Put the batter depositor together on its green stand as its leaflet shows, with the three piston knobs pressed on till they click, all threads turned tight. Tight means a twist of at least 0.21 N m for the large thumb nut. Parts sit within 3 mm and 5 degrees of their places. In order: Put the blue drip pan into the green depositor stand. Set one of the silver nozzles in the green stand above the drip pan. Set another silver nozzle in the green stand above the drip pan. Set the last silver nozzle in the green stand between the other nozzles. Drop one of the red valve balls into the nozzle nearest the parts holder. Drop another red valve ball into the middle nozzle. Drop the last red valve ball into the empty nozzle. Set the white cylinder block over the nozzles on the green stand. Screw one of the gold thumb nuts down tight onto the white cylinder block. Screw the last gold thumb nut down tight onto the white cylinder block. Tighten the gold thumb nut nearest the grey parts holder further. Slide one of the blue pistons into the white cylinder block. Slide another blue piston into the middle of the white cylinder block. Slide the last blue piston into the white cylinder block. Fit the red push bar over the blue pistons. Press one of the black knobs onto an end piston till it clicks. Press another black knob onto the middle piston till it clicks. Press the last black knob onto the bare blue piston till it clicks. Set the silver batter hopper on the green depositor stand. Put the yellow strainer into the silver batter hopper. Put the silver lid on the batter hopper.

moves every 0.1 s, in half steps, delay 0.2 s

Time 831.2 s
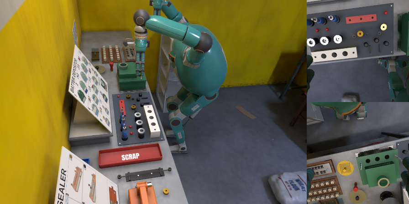C538 R511616601500600500505500400126t500425646i512574647m488574647e504585671 L490635498500600500496500600126t500575645i512426647m488426647e561599495

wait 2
B500502501
B501504502
B501506502
B501508503
B501510503
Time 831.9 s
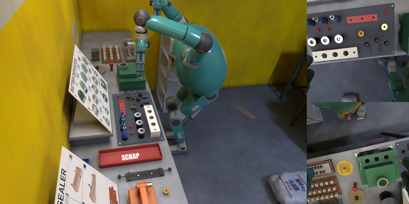C538 R510616599500600500505500400126t500425646i512574647m488574647e504585669 L490635496500600500495500600126t500575645i512426647m488426647e562599494

B502512504
B502514505
B502516506
B502518506
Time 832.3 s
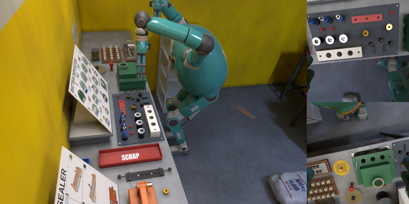C538 R510616593500600500507500400126t500425646i512574647m488574647e503585663 L492635490500600500494500600126t500575645i512426647m488426647e563599488

B503519507
B503521508
B503523508
B503524509
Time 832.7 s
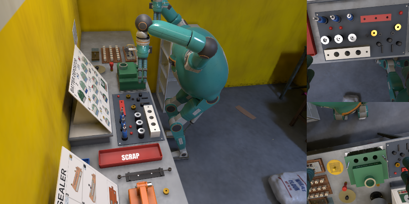C538 R510616583500600500509500400126t500425646i512574647m488574647e501585653 L493635480500600500492500600126t500575645i512426647m488426647e565599480

B503526510
B503527510
B504529510
B504530511
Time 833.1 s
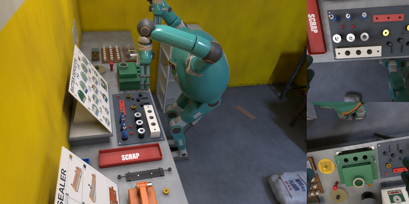C538 R510616570500600500512500401126t500425646i512574647m488574647e499585639 L497635466500600500489500599126t500575645i512426647m488426647e568599468

B504532512
B504533512
B505534512
B505535512
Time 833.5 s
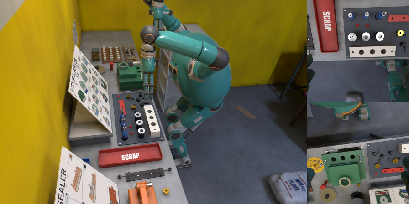C538 R511616551500600500516500401126t500425646i512574647m488574647e498585623 L502635447500600500485500599126t500575645i512426647m488426647e572599454

B505536513
B504537514
B504538514
B505538514
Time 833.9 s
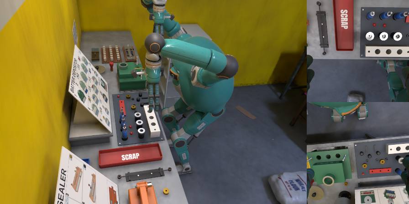C538 R512616535500600500519500402126t500425646i512574647m488574647e496585603 L506635430500600500482500598126t500575645i512426647m488426647e577599437

B505539514
B505540514
B505540514
B505540515
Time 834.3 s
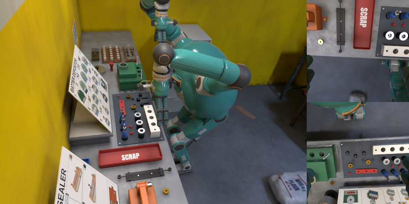C538 R514616515500600500523500403126t500425646i512574647m488574647e496585583 L513635410500600500477500597126t500575645i512426647m488426647e584599420

B505541515
B505541515
B505541515
B505540515
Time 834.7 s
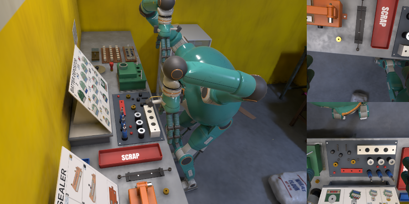C538 R518616494500600500528500404126t500425646i512574647m488574647e496585561 L521635389500600500473500596126t500575645i512426647m488426647e591599403

B506540515
B506540514
B505540514
B505540514
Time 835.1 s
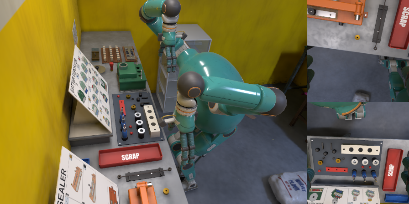C538 R522616471500600500532500405126t500425646i512574647m488574647e497585539 L531635367500600500468500595126t500575645i512426647m488426647e599599385

B505539515
B505539514
B504538514
B504537513
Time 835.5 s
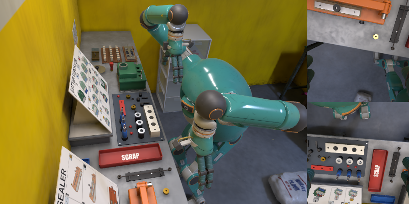C538 R527616454500600500536500407126t500425646i512574647m488574647e499585518 L540635350500600500465500594126t500575645i512426647m488426647e608599369

B505536513
B505535513
B504534512
B504532512
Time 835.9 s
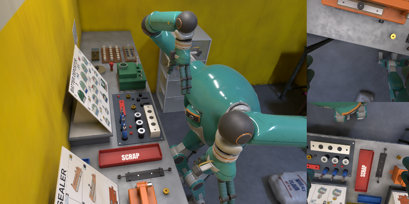C538 R532616436500600500540500408126t500425646i512574647m488574647e502585499 L549635332500600500461500592126t500575645i512426647m488426647e617599354

B504531511
B504530511
B504529510
B504527510
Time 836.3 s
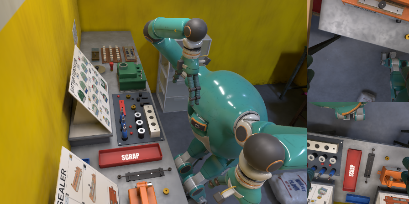C538 R538616420500600500543500410126t500425646i512574647m488574647e505585482 L558635317500600500458500591126t500575645i512426647m488426647e625599342

B503526510
B503524509
B503523508
B503521507
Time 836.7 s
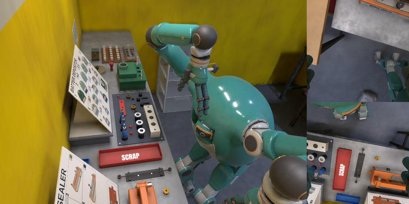C538 R543616407500600500545500411126t500425646i512574647m488574647e508585469 L566635305500600500455500589126t500575645i512426647m488426647e632599332

B502519507
B502517507
B502515506
B502514505
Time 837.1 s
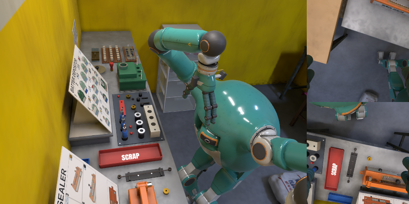C538 R546616398500600500547500412126t500425646i512574647m488574647e511585458 L572636296500600500453500588126t500575645i512426647m488426647e638599324

B502512504
B502510503
B501508503
B500506502
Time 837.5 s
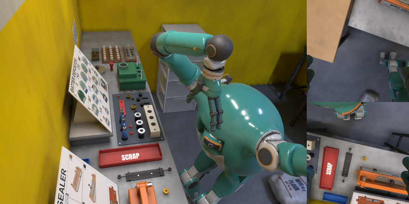C538 R549616392500600500548500413126t500425646i512574647m488574647e512585452 L576636291500600500452500588126t500575645i512426647m488426647e641599320

B500503501
B500501501
hold
hold
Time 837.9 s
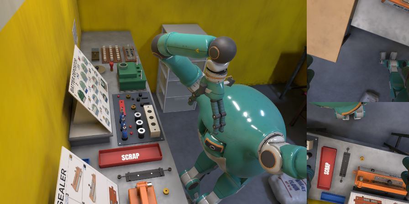C538 R550616390500600500549500413126t500425646i512574647m488574647e513585450 L577635289500600500452500588126t500575645i512426647m488426647e642599318

hold
R483494499500506500500t500501500i500499500m500499500
R463490499500512500500t500510500i500490500m500490500
R442506499500520503500t500512500i500488500m500488500
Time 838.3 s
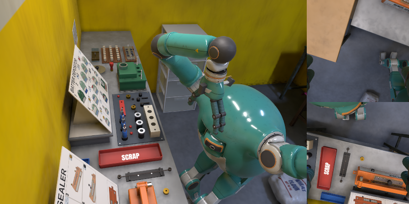C538 R548616390500600500548500412126t500425646i512573647m488573647e513585451 L577635289500600500452500588126t500575645i512426647m488426647e642599318

R425528498500528503500t500511499i500489499m500489499
R408548498498536504500t500508499i500490499m500490499e462524530
R397560497498544504500t500506500i500489500m500489500e460526534
R394568497498550504500t500506500i500488500m500488500e461530531
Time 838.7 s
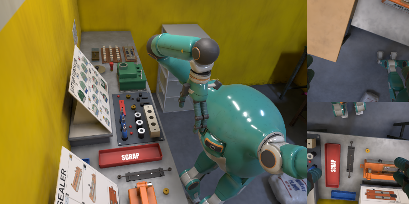C538 R533621390498600500529500404103t500439645i512559647m488559647e507589455 L577635289500600500452500588126t500575645i512426647m488426647e642599318

R394570497497554506500t500506500i500488500m500488500e463532528
R397572497495556507500t500507500i500488500m500488500e468532524
R398574499495558507500t500508500i500488500m500488500e471532521
R400574497494560505500t500508500i500488500m500488500e472532517
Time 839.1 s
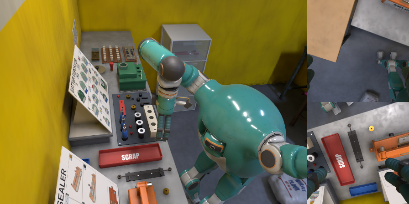C538 R510636389495600499489498401081t500446646i512545646m488545646e499596461 L577636289500600500452500588126t500575645i512426647m488426647e642599318

R400576497494562505500t500509500i500488500m500488500e475532512
R400576497494562505500t500509500i500488500m500488500e477534508
R402578497493560507500t500509500i500488500m500488500e477536505
R402578497491558505500t500511500i500488500m500488500e480534499
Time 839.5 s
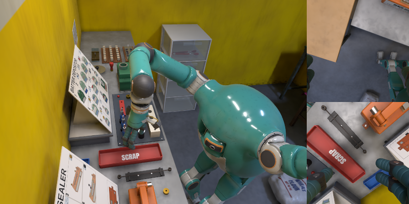C538 R487653388491600499446494416057t500457646i512531647m488531647e493603463 L577635289500600500452500588126t500575645i512426647m488426647e642599318

R404580499491556505500t500512500i500489500m500489500
R405582498491554505500t500512500i500495500m500495500
R408582498491550505500t500512500i500495500m500495500
R417578498493544504500t500512500
